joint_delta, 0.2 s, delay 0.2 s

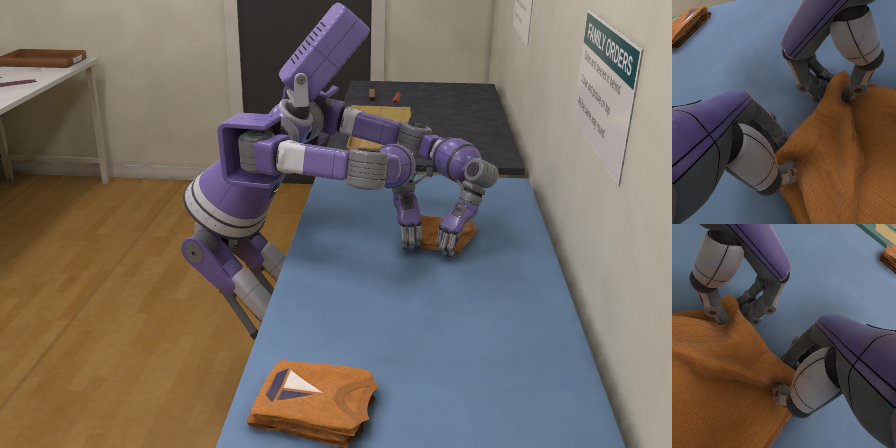R joints 125 12 -106 107 74 -100 163, 461 -7 816, 3 16 -99, 41 -90 -14, 8, tips 17 41 120, 21 63 124, 4 66 124, -13 66 122. L joints 111 10 -81 52 106 -83 -72, 564 -9 817, -3 15 -99, 39 91 13, 13, tips 17 -38 121, 21 -64 124, 4 -67 124, -13 -66 122. Torso joints 333. Base. Camera 914 -1797 1720, -33 85 -42, 93 36 0

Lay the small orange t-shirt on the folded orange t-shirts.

R495500504497502506498517t498485505i500503501m500501501r500501500 L502500493500490499502515t498513504i500497501m500500501r500498499 B500500500
